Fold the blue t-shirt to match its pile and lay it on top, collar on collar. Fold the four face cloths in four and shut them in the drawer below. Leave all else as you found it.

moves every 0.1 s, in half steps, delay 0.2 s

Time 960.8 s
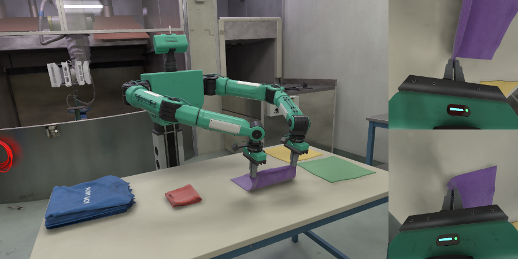C513 R557624526495599512463488592005e470544535 L610624547495599511463488592004e613547633

R490498520482498491500 L490498526481498493500
R489498524480498490500 L489498530479498492500
R486498525478498490500 L489498530478496490500
R486500525478496492500e496474494 L487498529476496489500
R486498525478496492500e499472497 L486498531476498491500e514494554
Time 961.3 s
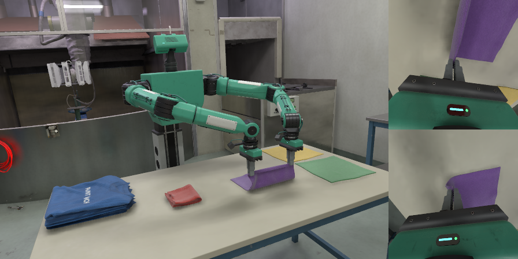C513 R555624531502600496461505592005e465538531 L608624553502600496461504592004e618547647

R488498527478498490500e501478498 L487500534478498492500
R488500527478498490500e501476503 L488498532478496490500
R486500527478498492500 L486500531478496490500
R485500529478498492500 L486500531476498489500
R484508530478498490500 L485510535478500490500
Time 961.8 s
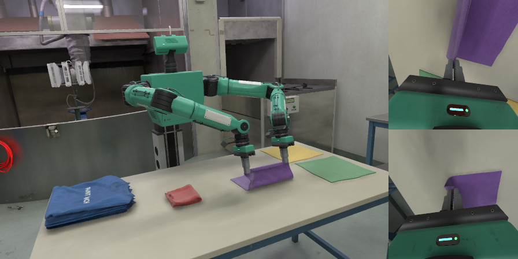C513 R553624537512596475460527588005e465530531 L605624561512596475460527588004e621545663

R485506529476500489500 L486508531478500490500
R482512530476500489500 L484512530478500490500
R481516533478500492500 L484514532476500489500
R481518533478502492500 L483516534476500489500
R481518533478500490500 L483518534476500489500
